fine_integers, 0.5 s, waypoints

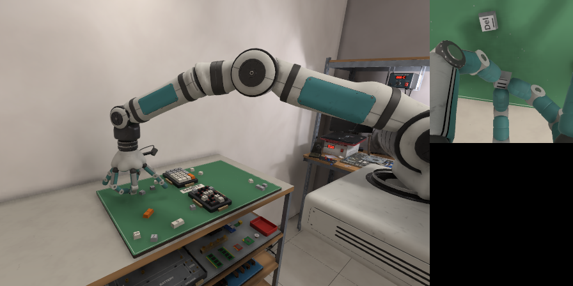R 663 400 46, 0 0 -100, -77 63 0, 14, tips 0 -15 133, 106 -35 135, 9 12 133, -10 12 133, -105 -34 136. Base. Camera -27 583 415, 76 -58 -27, -60 -80 4
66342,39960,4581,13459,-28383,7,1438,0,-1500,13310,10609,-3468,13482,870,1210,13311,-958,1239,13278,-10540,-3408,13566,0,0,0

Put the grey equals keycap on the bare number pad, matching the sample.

61801,28128,6508,1049,-31147,38,0,0,-1244,13122,10209,-3316,13798,707,1026,13153,-816,1046,13114,-10243,-3287,13781,1,2,1
